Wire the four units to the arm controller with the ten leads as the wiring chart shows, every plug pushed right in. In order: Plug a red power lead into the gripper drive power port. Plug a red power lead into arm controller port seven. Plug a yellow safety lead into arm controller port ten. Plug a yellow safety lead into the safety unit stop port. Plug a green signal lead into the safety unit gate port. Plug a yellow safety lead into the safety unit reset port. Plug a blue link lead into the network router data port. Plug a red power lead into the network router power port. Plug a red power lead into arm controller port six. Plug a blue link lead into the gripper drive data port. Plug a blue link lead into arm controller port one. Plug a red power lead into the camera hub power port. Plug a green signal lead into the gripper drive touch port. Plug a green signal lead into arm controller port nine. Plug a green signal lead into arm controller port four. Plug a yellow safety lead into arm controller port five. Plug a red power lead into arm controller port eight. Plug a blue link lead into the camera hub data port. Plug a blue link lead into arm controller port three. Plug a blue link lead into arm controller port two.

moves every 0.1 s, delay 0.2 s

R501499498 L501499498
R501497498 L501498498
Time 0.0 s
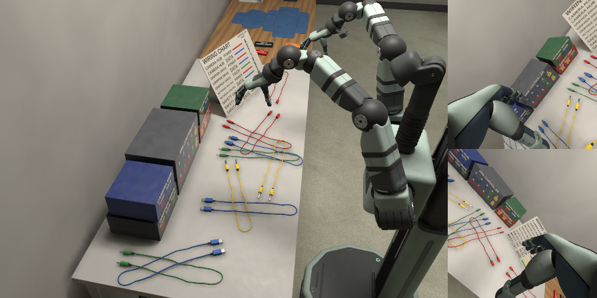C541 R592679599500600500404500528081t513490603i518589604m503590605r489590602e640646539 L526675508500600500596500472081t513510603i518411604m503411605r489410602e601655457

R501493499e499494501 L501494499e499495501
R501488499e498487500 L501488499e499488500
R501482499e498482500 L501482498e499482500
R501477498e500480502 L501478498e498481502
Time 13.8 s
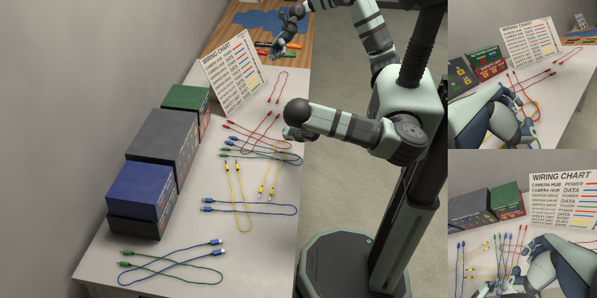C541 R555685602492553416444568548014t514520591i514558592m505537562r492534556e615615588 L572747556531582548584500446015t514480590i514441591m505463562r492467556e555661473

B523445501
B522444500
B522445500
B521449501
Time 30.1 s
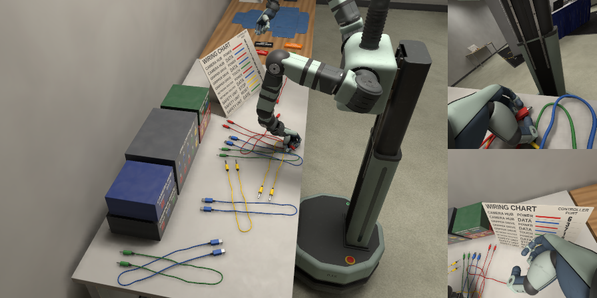C541 R544685663492553415444568547014t514520591i514558592m505537562r492534556e604615648 L574770559522592469419500442013t514479590i514442592m505463562r492466555e549660544

hold
hold
Lt500499500i500502500
Lt500496500i500505500
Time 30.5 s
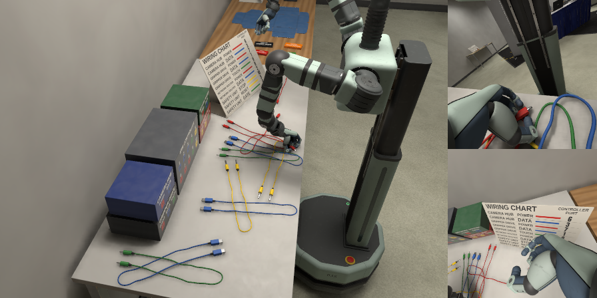C541 R544685663492553415444568547014t514520591i514558592m505537562r492534556e604615648 L574770559522593470419500442013t514479590i514443592m505463562r492466555e549660544

Lt500496500
Lt500496500i500505500
Li500505500
Lt500498500i500505500
Lt500498500i501505500
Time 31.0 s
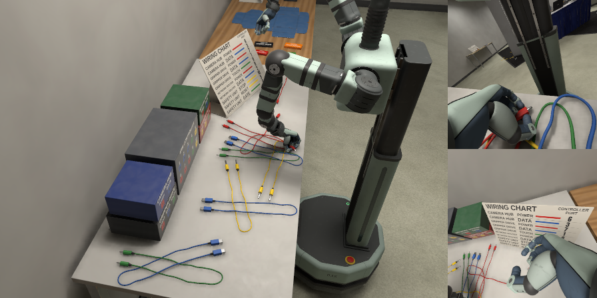C541 R544685663492553415444568547014t514520591i514558592m505537562r492534556e604615648 L574770559522593470419500442006t514475591i515448592m506463562r492466555e549660544

Lt500502500i500501500
Lt501499499i501503498r500500499
Lt501495497i501506496m500500497r500500497
L500499499t501492496i501507495
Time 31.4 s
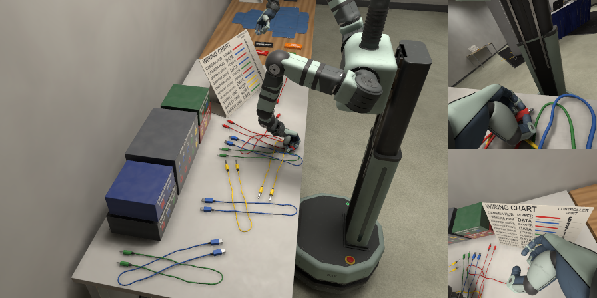C541 R544685663492553415444568547014t514520591i514558592m505537562r492534556e604615648 L574770559522593470419500442005t514475591i515451592m506463562r492466555e549660544

L500497499i501506497r500500498
L501495499t500491497i501507497m500500497r500500498
L501490499t500494498i501505498r500500498
L501485500t500496499i501503499m500500497r500500498
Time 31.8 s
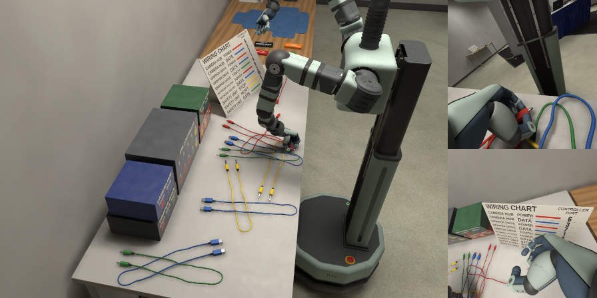C541 R544685663493553415444568547014t514520591i514558592m505537562r492534556e604615648 L574769559522593470419500442003t515474590i515452591m506463559r492466552e549660544

L501481500m500500497r500500498
L501479499r500499498
L500481499m500499499
L500486499
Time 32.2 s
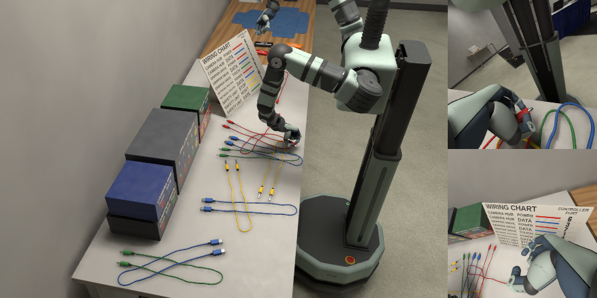C541 R544685663493553415444568547014t514520591i514558592m505537562r492534556e604615648 L574762559522593470419500442003t515473591i516452592m506463555r492466550e550654544

L501493499
hold
hold
L498498495500501500500
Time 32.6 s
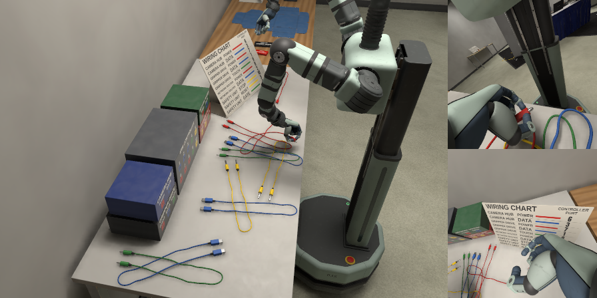C541 R544685663492553415444568547014t514520591i514558592m505537562r492534556e604615648 L574758559522593470419500442004t515473591i516452592m506462555r492465549e552649543

L494496489
L490494483500502500500
L486493477500503500500
L482492474500503500500
